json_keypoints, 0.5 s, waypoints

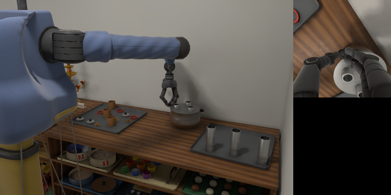R 924 -339 136, 3 0 -100, 75 -66 2, 15, tips 0 -20 176, 15 17 178, -15 17 178. Base. Camera -838 -1066 823, 84 43 -32, 46 -89 -1
{"arm": {"points": [920.5, -339.2, 255.8, 910.6, -327.7, 135.5, 936.8, -350.5, 136.2], "thumb": [0.0, -19.9, 175.9], "index": [15.2, 17.3, 177.5], "middle": [-15.2, 17.4, 177.6]}, "base": [0.0, 0.0, 0.000]}

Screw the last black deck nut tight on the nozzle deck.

{"arm": {"points": [919.8, -342.1, 261.6, 902.9, -346.2, 141.1, 943.4, -336.4, 142.2], "thumb": [0.0, -23.2, 175.0], "index": [15.2, 21.7, 176.9], "middle": [-15.2, 22.0, 177.4]}}
